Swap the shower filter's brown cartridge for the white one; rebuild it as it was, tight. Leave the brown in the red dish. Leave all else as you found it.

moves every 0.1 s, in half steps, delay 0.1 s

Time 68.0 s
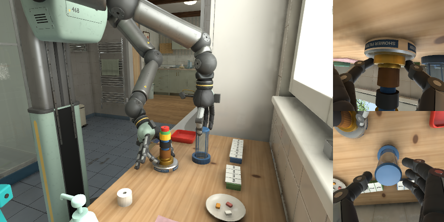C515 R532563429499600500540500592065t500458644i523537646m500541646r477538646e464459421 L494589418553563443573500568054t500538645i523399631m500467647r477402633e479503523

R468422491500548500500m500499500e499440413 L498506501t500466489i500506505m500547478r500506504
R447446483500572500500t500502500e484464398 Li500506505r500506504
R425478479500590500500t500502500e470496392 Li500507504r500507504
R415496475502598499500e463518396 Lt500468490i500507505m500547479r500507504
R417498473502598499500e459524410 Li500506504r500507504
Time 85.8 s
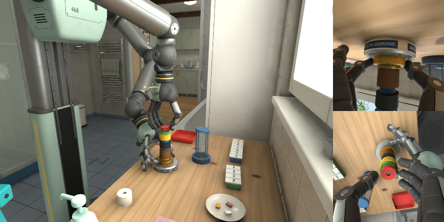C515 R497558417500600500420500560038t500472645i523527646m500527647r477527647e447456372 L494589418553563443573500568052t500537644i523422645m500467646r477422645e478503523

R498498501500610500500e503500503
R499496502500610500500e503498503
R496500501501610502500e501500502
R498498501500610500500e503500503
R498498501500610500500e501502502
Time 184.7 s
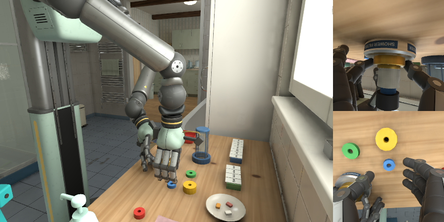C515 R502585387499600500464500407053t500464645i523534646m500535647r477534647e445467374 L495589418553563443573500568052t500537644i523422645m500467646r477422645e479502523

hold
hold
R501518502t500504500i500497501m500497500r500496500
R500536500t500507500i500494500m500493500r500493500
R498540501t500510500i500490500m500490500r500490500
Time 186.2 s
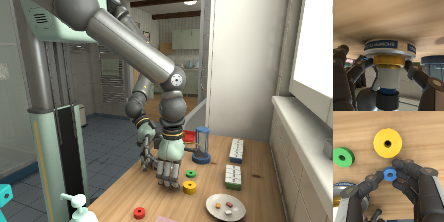C515 R503594388500600500464500407021t500483643i523515644m500522646r477513645e446473380 L495589418553563443573500568052t500537644i523422645m500467646r477422645e479502523

R498494499
R498478499
R498456501
R499432502t500507498
R497414503
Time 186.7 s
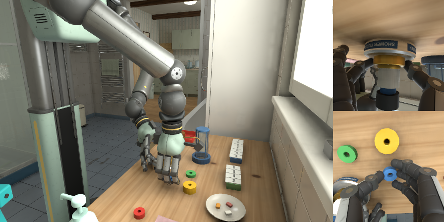C515 R502589388500600500464500407021t500483643i523513644m500522647r477512644e446470377 L495589418553563443573500568052t500537644i523422645m500467646r477422645e479502523

R494408508t500506498
R494406516t500506498i500501500m500489497
R493410531t500505499i500501501m500490498r500501501
R491416547
R489430562t500504499i500501501
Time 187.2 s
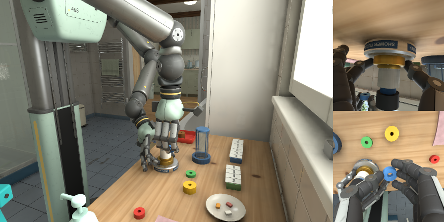C515 R501563393500600500464500407022t500483644i523514645m500522647r477513645e443455366 L495589418553563443573500568052t500537644i523422645m500467646r477422645e479502523

R486448573m500492498
R482466580t500503499i500501500m500493498r500501500
R485478582t500501500i500502501r500502501
R487490569m500494499
R490498549t500501500i500502501m500495499r500502501
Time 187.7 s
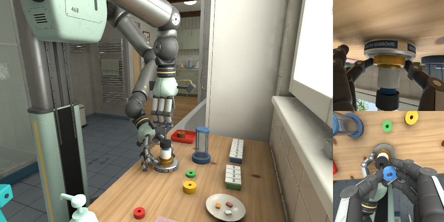C515 R498552412500600500464500407022t500481645i523515646m500521647r477514646e446450369 L495589418553563443573500568052t500537644i523422645m500467646r477422645e479502523

R493500525t500501500i500502500r500502500
R496500507m500496499
Rt500501500
hold
R498500501
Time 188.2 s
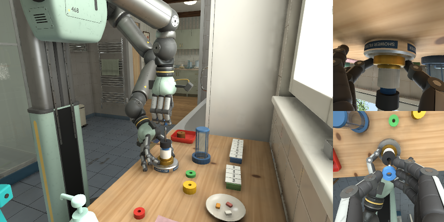C515 R497553417500600500464500407023t500480645i523518646m500521647r477516646e448451372 L495589418553563443573500568052t500537644i523422645m500467646r477422645e479502523

R498508501
R500516500
R500520500m500497499
R498520501
R496512501
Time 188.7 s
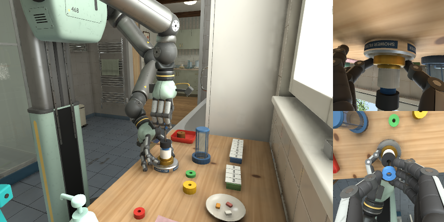C515 R497556417500600500464500407023t500480645i523518646m500521647r477517646e448453372 L495589418553563443573500568052t500537644i523422645m500467646r477422645e479502523

hold
hold
R499522502
R499546502
R499552502
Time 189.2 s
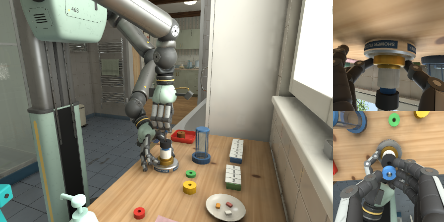C515 R497561417500600500464500407023t500480645i523518646m500521647r477517646e449455373 L495589418553563443573500568052t500537644i523422645m500467646r477422645e479502523

R498542501m500496499
R498524501
hold
hold
hold
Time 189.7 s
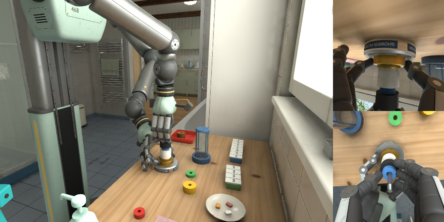C515 R497568417500600500464500407023t500480645i523518646m500521647r477517646e449460375 L495589418553563443573500568052t500537644i523422645m500467646r477422645e479502523

R499500502m500498499
Rt500501500m500499500
R498502501t500499500m500501500
R498500501i500501500r500501500
Rt500498500i500502500m500501500r500502500
R498496501t500498500m500502500
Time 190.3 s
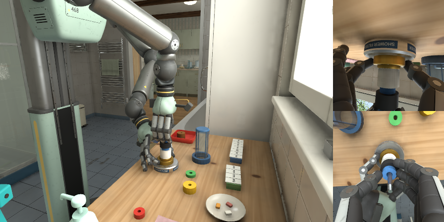C515 R497569417500600500464500407024t500479645i523518646m500522647r477517646e449460376 L495589418553563443573500568052t500537644i523422645m500467646r477422645e479502523

R498474501t500496500i500504500m500504500r500504500
R499446498t500493500i500507500m500507500r500507500
R503426491t500490500i500510501m500509500r500511501
R509420481t500489500i500512501m500510500r500513501
R524444453t500488499i500513500m500510499r500513500
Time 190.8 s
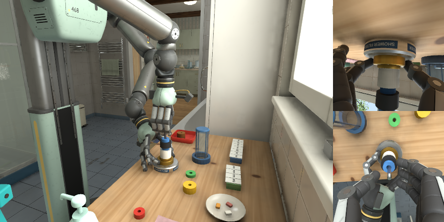C515 R498559416500600500464500407037t500473646i523524646m500528647r477523646e448454373 L495589418553563443573500568052t500537644i523422645m500467646r477422645e479502523

R537478428t500488500i500513500m500511500r500513500
R544502416i500508500m500507500
R546514417t500494500
R544528422m500501500r500502500
R538544426i500501500
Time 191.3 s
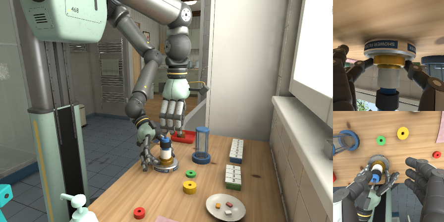C515 R506553400500600500464500407062t500460645i523539647m500540647r477539647e447450370 L495589418553563443573500568052t500537644i523422645m500467646r477422645e479502523

R530562441
R523578458
R513586473
R506586486
R501578496
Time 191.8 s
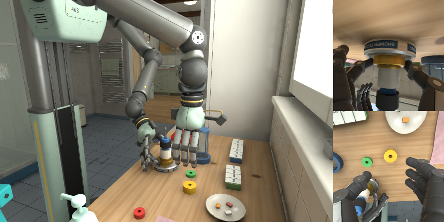C515 R516571383499600501464500407064t500458645i523540647m500540647r477540647e452461381 L495589418553563443573500568052t500537644i523422645m500467646r477422645e479502523

R498558501
R498530501
hold
hold
hold
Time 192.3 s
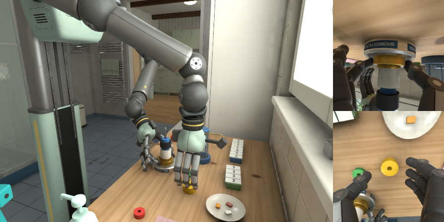C515 R516585382500600500464500407064t500458645i523540647m500540647r477540647e454471394 L495589418553563443573500568052t500537644i523422645m500467646r477422645e479502523

hold
hold
R495496504
R492494502
hold
